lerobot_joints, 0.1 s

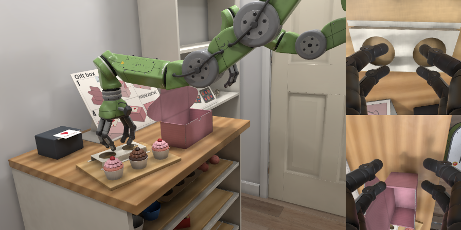R joints -2 -34 85 65 132 132 -46, 485 -179 186, 21 2 -98, -98 0 -21, 55, tips 18 -36 147, 18 35 147, -18 35 147, -18 -35 147. L joints 10 36 6 56 42 -121 -73, 618 296 60, 0 -1 -100, 23 97 -1, 41, tips 18 29 147, 18 -29 147, -18 -29 147, -18 29 147. Torso joints 818. Base. Camera -92 948 414, 57 -77 -28, -81 -58 -6
{"right_j1.pos": -2.4, "right_j2.pos": -33.6, "right_j3.pos": 85.3, "right_j4.pos": 65.0, "right_j5.pos": 132.3, "right_j6.pos": 131.6, "right_j7.pos": -45.7, "right_grip.pos": 44, "right_thumb_x.pos": 18.4, "right_thumb_y.pos": -35.9, "right_thumb_z.pos": 147.0, "right_index_x.pos": 18.4, "right_index_y.pos": 35.2, "right_index_z.pos": 146.7, "right_middle_x.pos": -18.4, "right_middle_y.pos": 35.2, "right_middle_z.pos": 146.7, "right_ring_x.pos": -18.4, "right_ring_y.pos": -35.2, "right_ring_z.pos": 146.7, "left_j1.pos": 10.5, "left_j2.pos": 35.9, "left_j3.pos": 5.9, "left_j4.pos": 56.1, "left_j5.pos": 41.8, "left_j6.pos": -121.1, "left_j7.pos": -72.5, "left_grip.pos": 33, "left_thumb_x.pos": 18.4, "left_thumb_y.pos": 28.7, "left_thumb_z.pos": 146.7, "left_index_x.pos": 18.4, "left_index_y.pos": -28.5, "left_index_z.pos": 146.5, "left_middle_x.pos": -18.4, "left_middle_y.pos": -28.5, "left_middle_z.pos": 146.5, "left_ring_x.pos": -18.4, "left_ring_y.pos": 28.5, "left_ring_z.pos": 146.5, "t1.pos": 818.2, "forward.pos": 0.0, "left.pos": 0.0, "turn_left.pos": 0.0}

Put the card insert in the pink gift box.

{"right_j1.pos": -2.4, "right_j2.pos": -33.6, "right_j3.pos": 85.3, "right_j4.pos": 65.0, "right_j5.pos": 132.3, "right_j6.pos": 131.6, "right_j7.pos": -45.7, "right_grip.pos": 44, "right_thumb_x.pos": 18.4, "right_thumb_y.pos": -35.7, "right_thumb_z.pos": 147.0, "right_index_x.pos": 18.4, "right_index_y.pos": 35.5, "right_index_z.pos": 147.0, "right_middle_x.pos": -18.4, "right_middle_y.pos": 35.5, "right_middle_z.pos": 147.0, "right_ring_x.pos": -18.4, "right_ring_y.pos": -35.5, "right_ring_z.pos": 147.0, "left_j1.pos": 10.4, "left_j2.pos": 36.7, "left_j3.pos": 4.4, "left_j4.pos": 54.5, "left_j5.pos": 39.6, "left_j6.pos": -117.8, "left_j7.pos": -73.8, "left_grip.pos": 16, "left_thumb_x.pos": 18.4, "left_thumb_y.pos": 21.8, "left_thumb_z.pos": 144.7, "left_index_x.pos": 18.4, "left_index_y.pos": -18.9, "left_index_z.pos": 144.1, "left_middle_x.pos": -18.4, "left_middle_y.pos": -18.9, "left_middle_z.pos": 144.1, "left_ring_x.pos": -18.4, "left_ring_y.pos": 18.9, "left_ring_z.pos": 144.1, "t1.pos": 818.2, "forward.pos": -0.1, "left.pos": 0.0, "turn_left.pos": 0.0}
